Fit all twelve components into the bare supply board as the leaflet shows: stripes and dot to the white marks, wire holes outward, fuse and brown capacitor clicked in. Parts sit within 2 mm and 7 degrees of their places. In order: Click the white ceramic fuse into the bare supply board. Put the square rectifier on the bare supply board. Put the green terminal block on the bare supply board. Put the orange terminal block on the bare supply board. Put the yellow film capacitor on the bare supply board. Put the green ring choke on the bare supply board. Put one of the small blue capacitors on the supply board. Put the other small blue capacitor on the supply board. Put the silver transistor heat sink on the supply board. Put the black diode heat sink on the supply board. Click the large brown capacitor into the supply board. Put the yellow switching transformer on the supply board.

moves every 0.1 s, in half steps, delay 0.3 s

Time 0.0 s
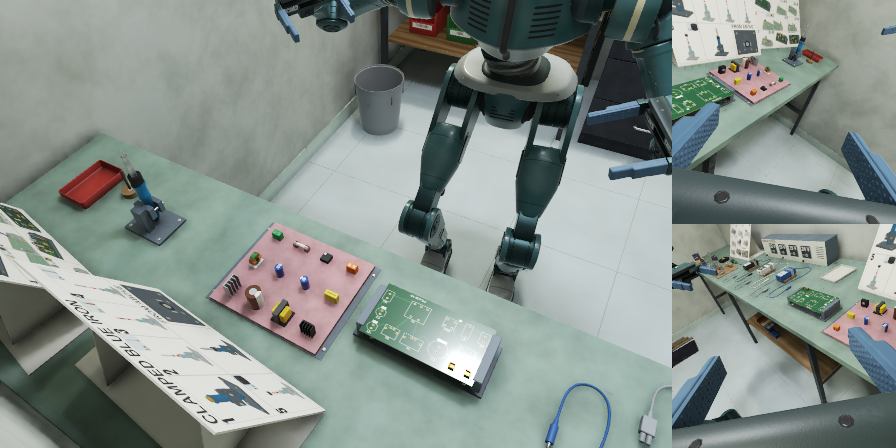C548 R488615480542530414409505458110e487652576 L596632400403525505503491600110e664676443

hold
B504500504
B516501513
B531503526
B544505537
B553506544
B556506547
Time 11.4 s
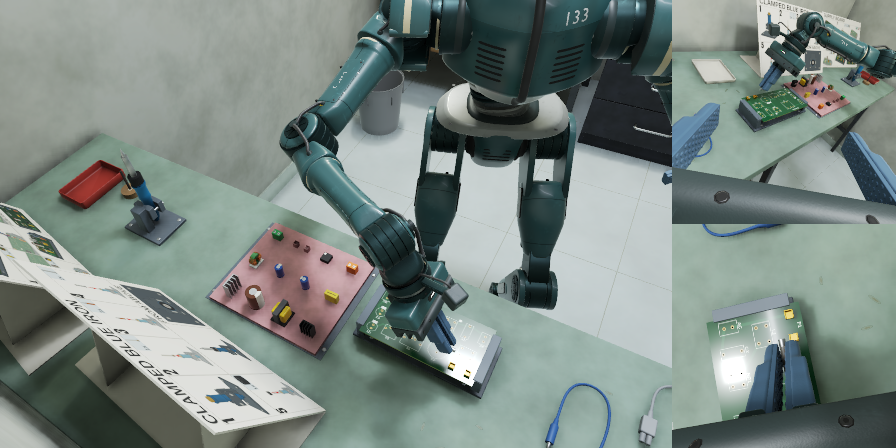C548 R536675335542587475448500415005e484638417 L614632363405525481479491597110e671676422

R502512496
R500510498
hold
hold
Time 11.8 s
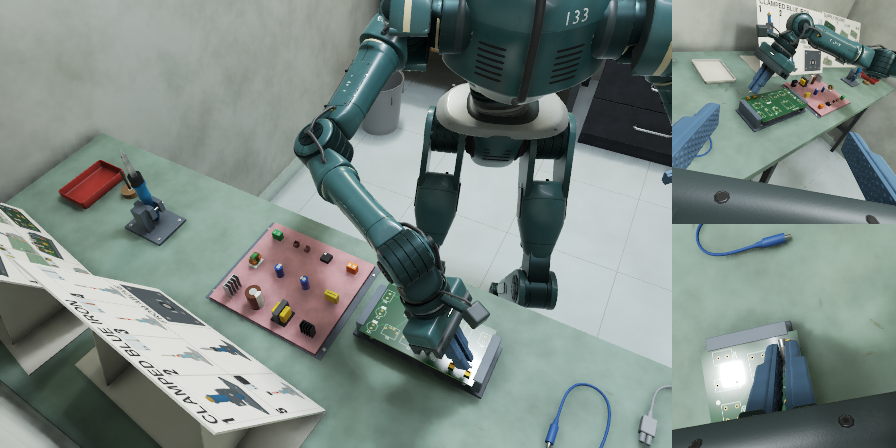C548 R539678332542587474448500415005e487639415 L614632363405525481479491597110e671676422

hold
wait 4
R498508502
R498514502
R498514500
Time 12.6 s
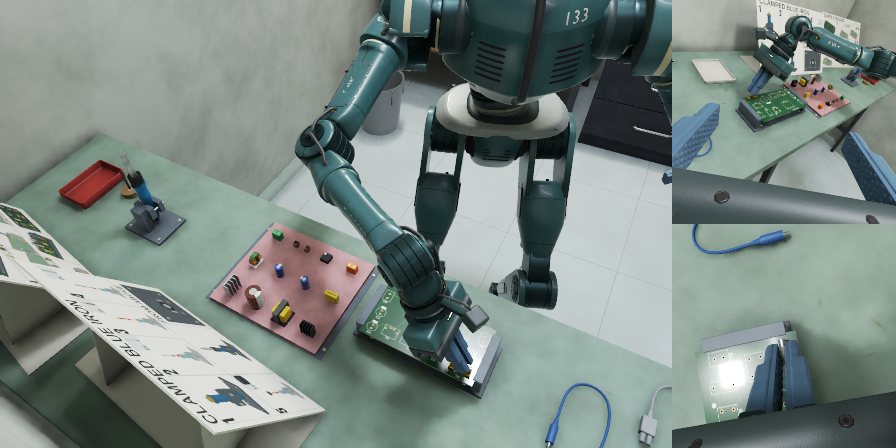C548 R539679331542587474448500415005e487639415 L614632363405524482479491597110e671676422

R500510500
R500508502
R500508500
R500508500
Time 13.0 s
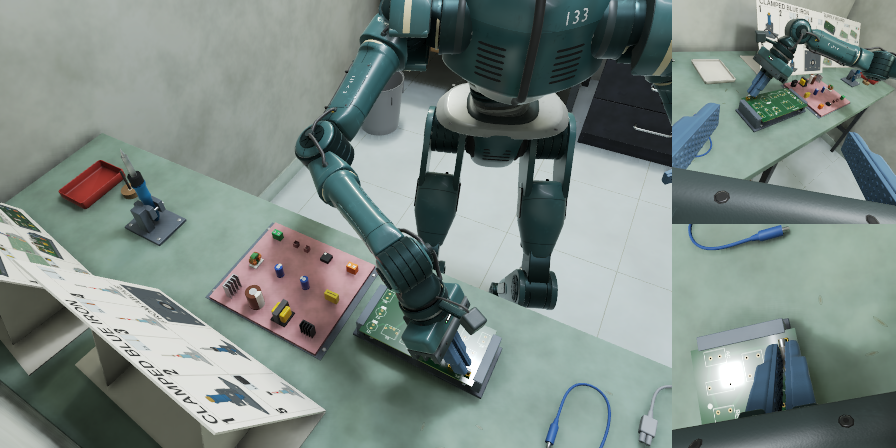C548 R539681332542587474447500415005e487640415 L614632363405524482479491597110e671676422

R500510500
R500512502
R500514502
hold
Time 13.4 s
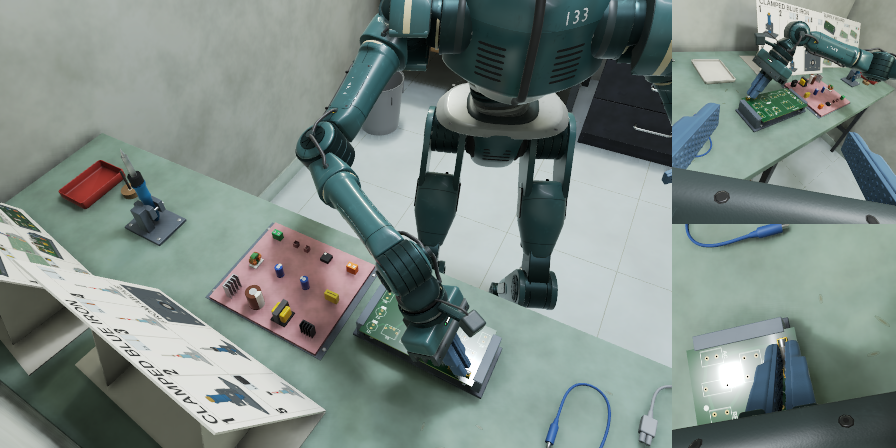C548 R539683332542587474448500415005e487641415 L614632364405524481479491597110e671676422

hold
hold
R500506502
R500504502
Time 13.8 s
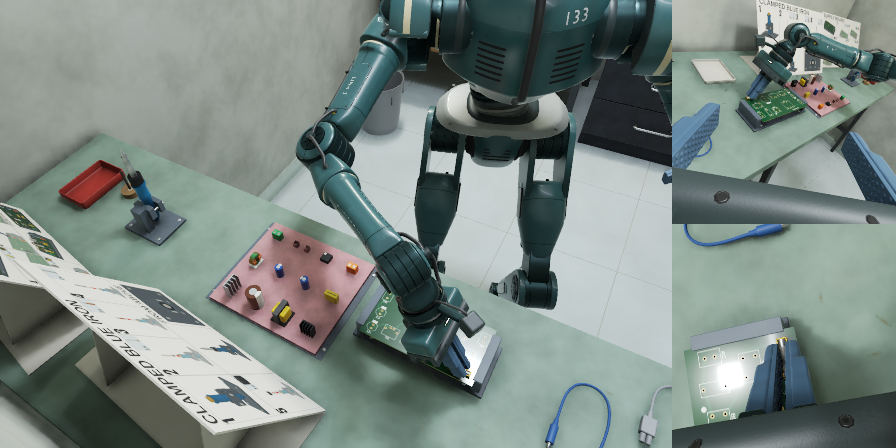C548 R539683332542586473448499415005e487641416 L614632364405524481479491597110e671676422

R500500502
R500498502
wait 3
R500498502500500500510
R500498502500500500508
R500498500
hold
R496488504
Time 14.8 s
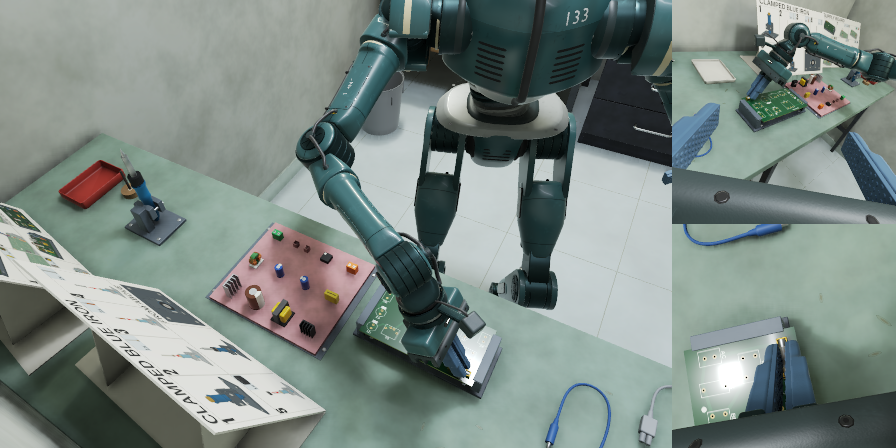C548 R539683332542587473448499415013e487641416 L614632363405524482479491597110e671676422

R489470513
R473468531502500502500
R452482556504500504500
R436494574505500506518
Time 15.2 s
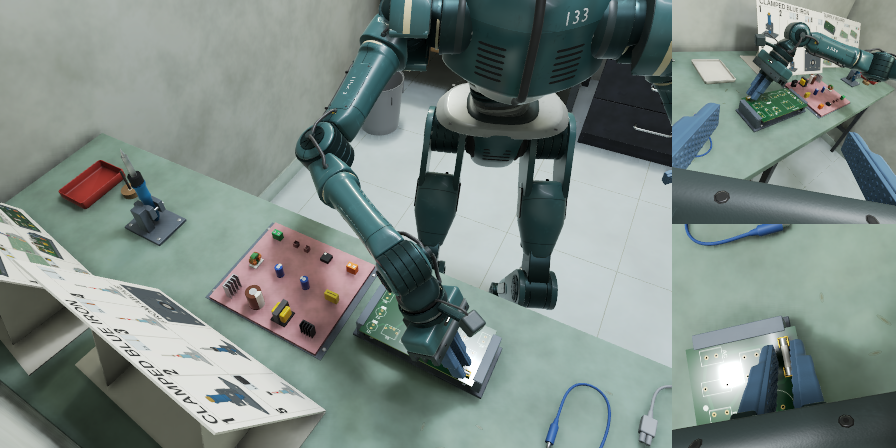C548 R538681333542587474448500415013e485640416 L614632363405524481479491597110e671676422

R433498580505500506500
R433500580505500506500
R433502582505500507500
R431500582505498507500
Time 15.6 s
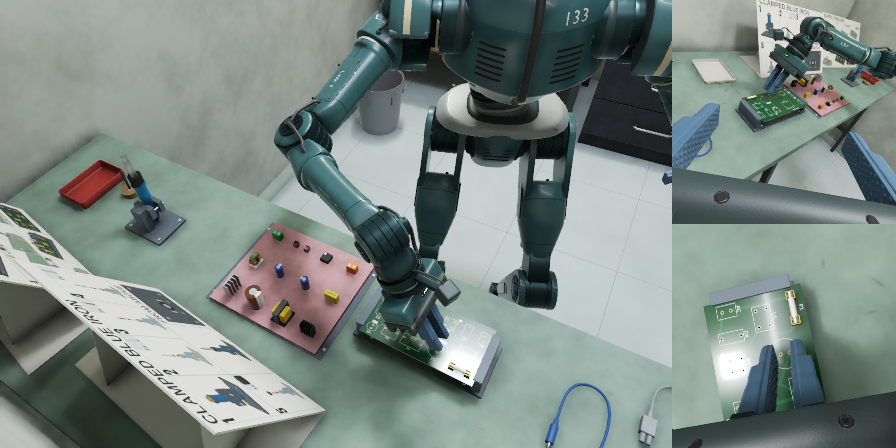C548 R527677345539589475447499415022e471639428 L614632363405524482479491597110e671676422

R431500582507498505500
R431500582507500505500
R431500580505500507500
R431504582505500507500
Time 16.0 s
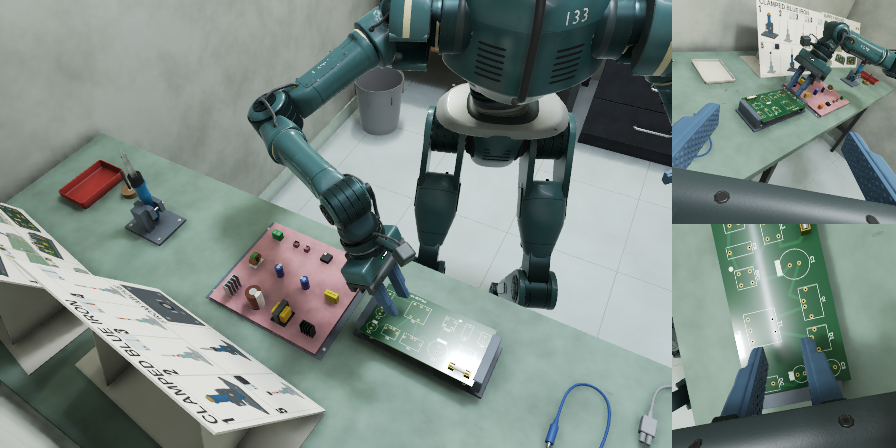C548 R512677363534591478448499415031e459636445 L614632363405524482479491597110e671676422

R431506582507500507500
R436512576507498505500
R445520567505498506500
R458528551
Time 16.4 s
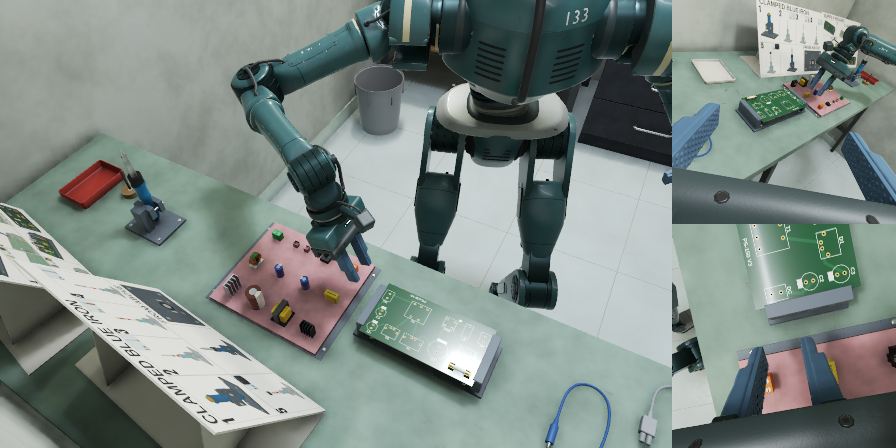C548 R497678381529594481447499415031e451630463 L614632363405524482479491597110e671676422

R472530533502500502500
R486528518
R493522507
R496516502
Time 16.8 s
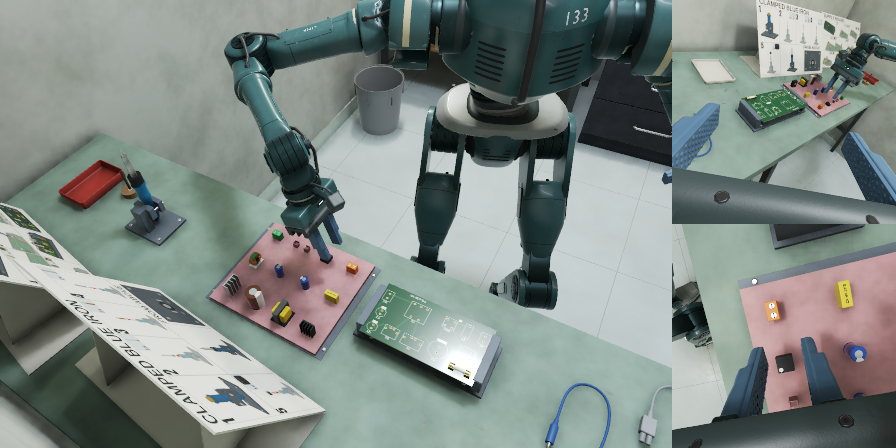C548 R486683394526595483448499415031e449624475 L614632364405524482479491597110e671676422

R500512500
R502508500
hold
R500500500
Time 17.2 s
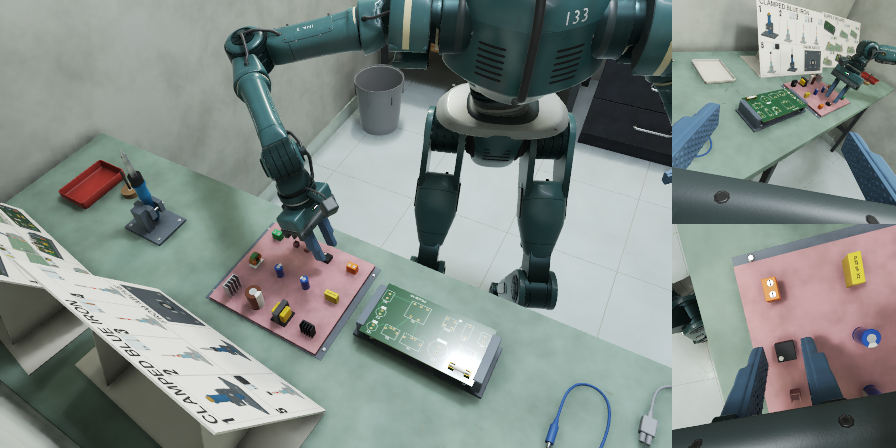C548 R484687396526595484448500415031e449624476 L614632363405524481479491597110e671676422

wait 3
R500510500
R500522500
R500522502
R500514502
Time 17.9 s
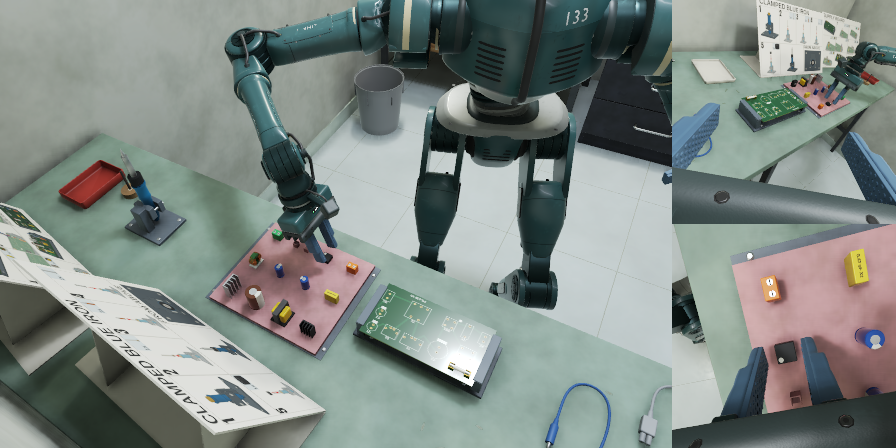C548 R484688396526595484448500415031e449625476 L614632363405524481479491597110e671676422

hold
hold
R498500498500500500469
hold
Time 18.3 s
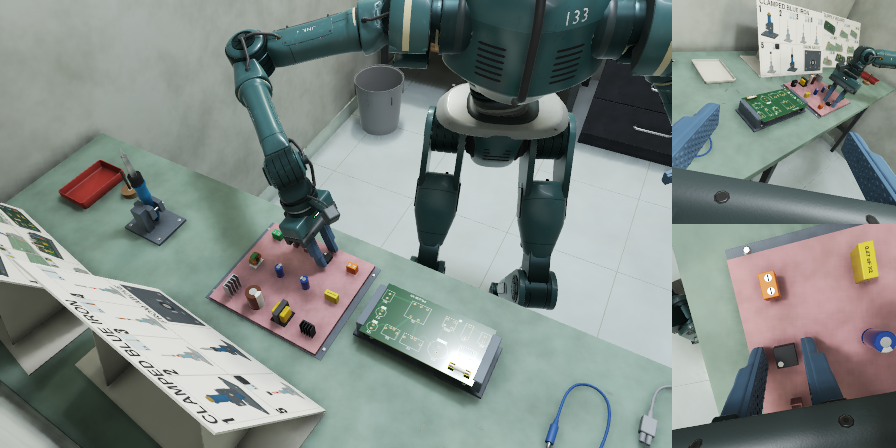C548 R484692396526595484448500415031e449626476 L614632363405524481479491597110e671676422

hold
hold
hold
hold
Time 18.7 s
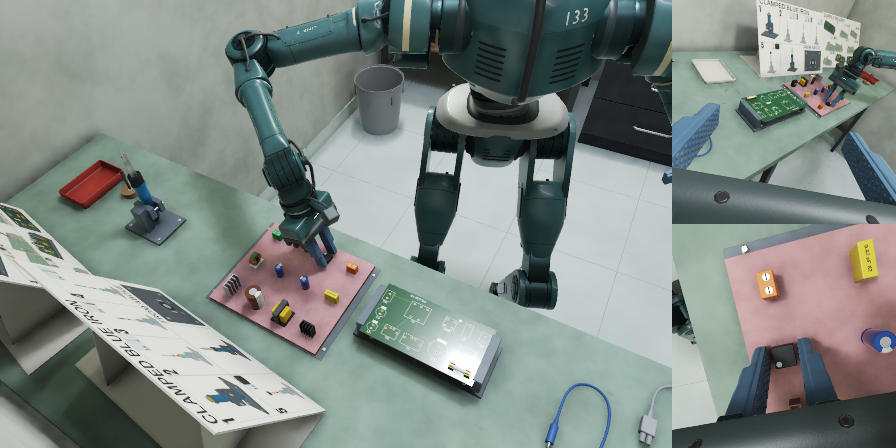C548 R484692396526595484448500415019e450626475 L614632363405524481479491597110e671676422

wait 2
R500488500
R502476500500502500500
R513458490500512500500
R526446479500526500500
R544450463500542500500
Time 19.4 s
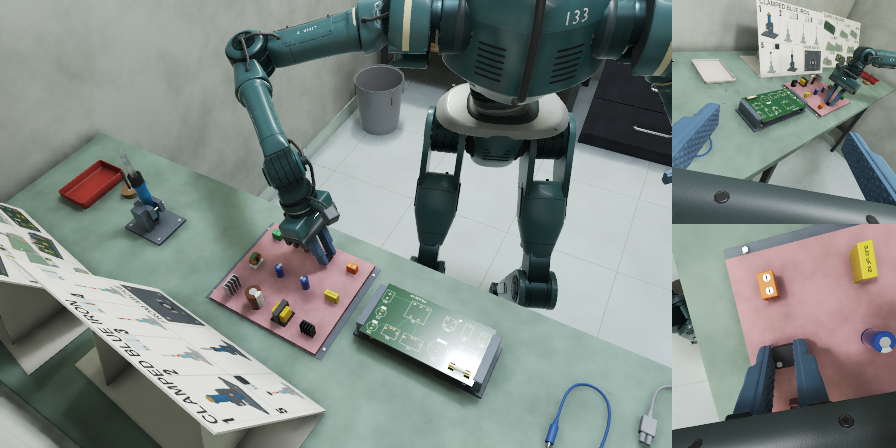C548 R484689396526595484448500415018e449625476 L614632363405524482479491597110e671676422

R559462449500556500500
R568478444500562500500e514530428
R570486442498564500500
R570492442498564500500
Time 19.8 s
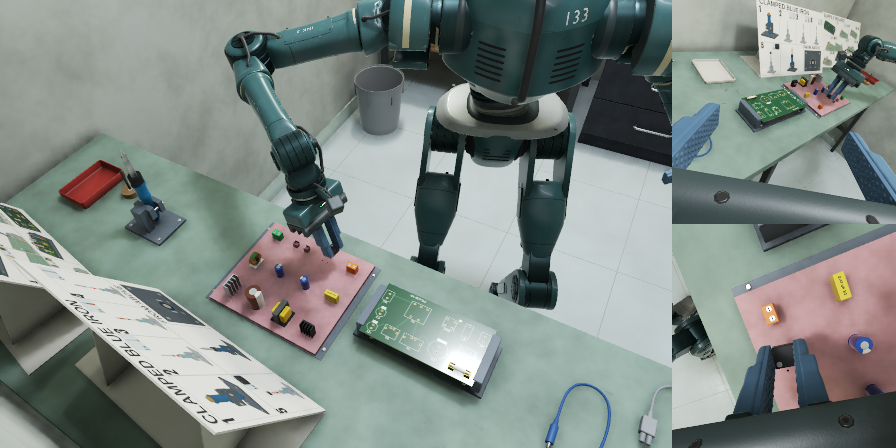C548 R492680390521595478429500430018e450628469 L614632364405524481479491597110e671676422

R570496442500564500500
R570498440500564500500
R572498439498564500500
R572500441498564502500
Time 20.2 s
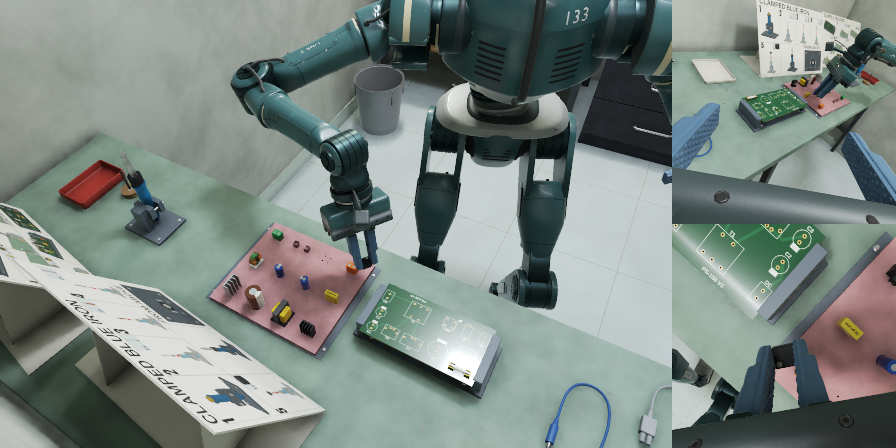C548 R509677376507595471403500477018e457636449 L614632363405525481479491597110e671676422

R570500444498564500500
R566500446498560500500
R563500449498552500500
R550506460498534500500
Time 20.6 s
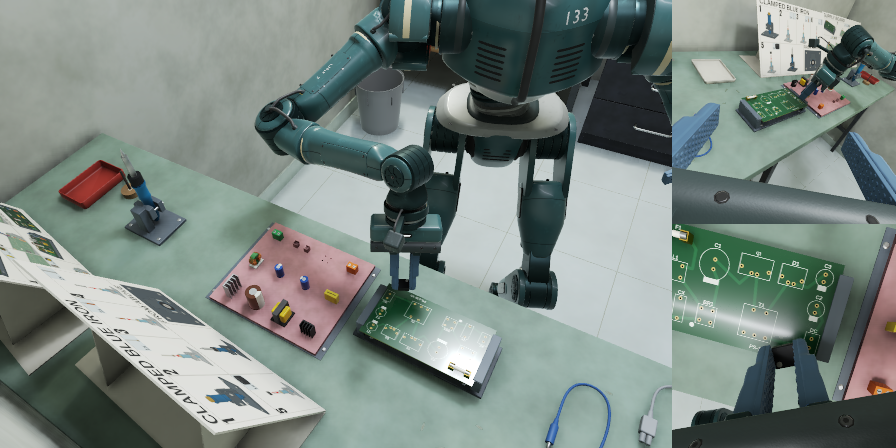C548 R523677364494595471402500519018e474642427 L614632363405525481479491597110e671676422

R533510472498518500500
R516514484500508500500
R509516493
R506514497
